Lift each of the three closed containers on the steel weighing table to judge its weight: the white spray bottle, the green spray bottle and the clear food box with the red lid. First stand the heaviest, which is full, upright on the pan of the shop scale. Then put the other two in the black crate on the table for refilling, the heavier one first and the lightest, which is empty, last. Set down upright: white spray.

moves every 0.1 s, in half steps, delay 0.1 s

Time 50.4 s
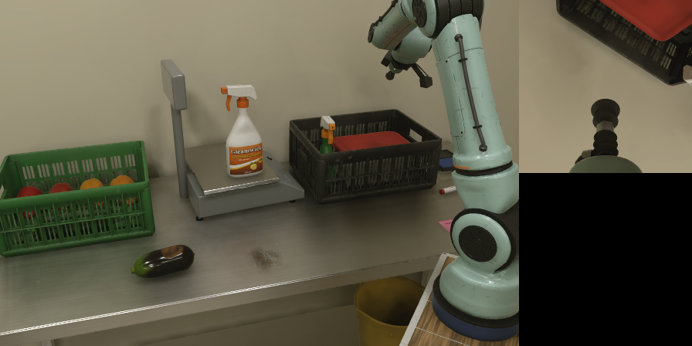C527 R592605604493567574442558443040e583538481

hold
hold
hold
hold
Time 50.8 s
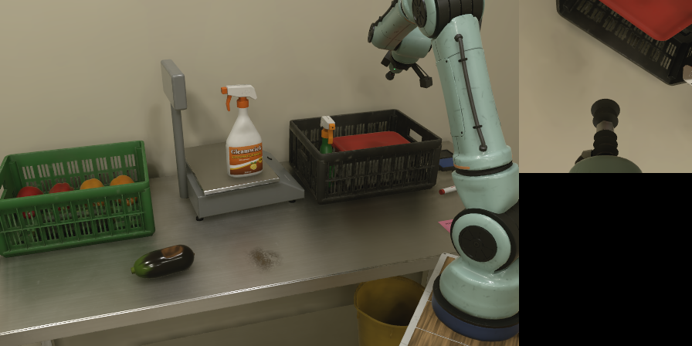C527 R592605604493567574442558443040e583538481

done
